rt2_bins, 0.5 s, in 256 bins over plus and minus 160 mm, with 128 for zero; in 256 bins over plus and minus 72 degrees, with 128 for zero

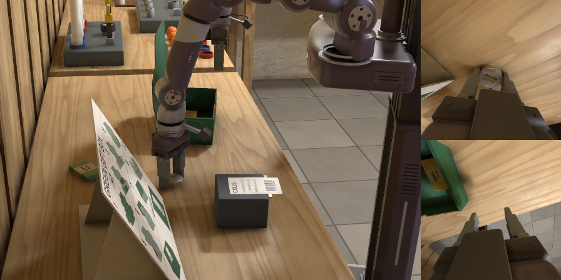R 423 -205 934, -1 0 -100, 11 -99 0, 60. L 457 358 815, -1 0 -100, -38 -92 0, 50. Base. Camera 158 1744 1568, 13 -90 -42, -99 -16 2

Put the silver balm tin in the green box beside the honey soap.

0 128 128 128 128 128 128 93 129 128 149 128 128 128 130 128 128 128
